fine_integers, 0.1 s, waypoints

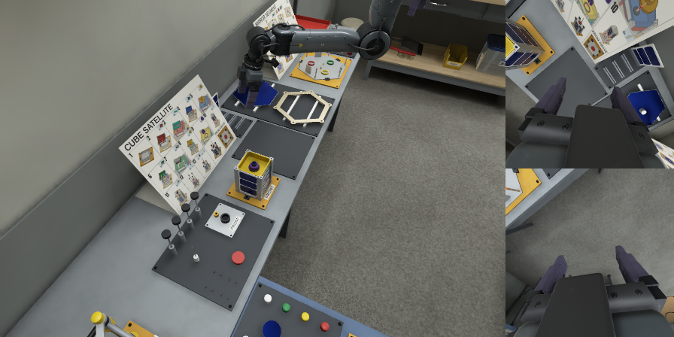R 170 -441 278, 0 0 -100, 0 -100 0, 94. L 307 567 211, 9 20 -98, 89 -45 -1, 86. Base. Camera -346 1177 862, 46 -46 -76, -70 -71 0
17005,-44056,27790,-31410,-16,-11,9400,30674,56711,21095,-25631,-15771,-2752,8649,0,0,0

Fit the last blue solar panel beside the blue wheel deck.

17009,-44048,27728,-31406,-17,-14,9400,37645,54457,22856,-27973,-11957,-3070,8649,-12,56,3
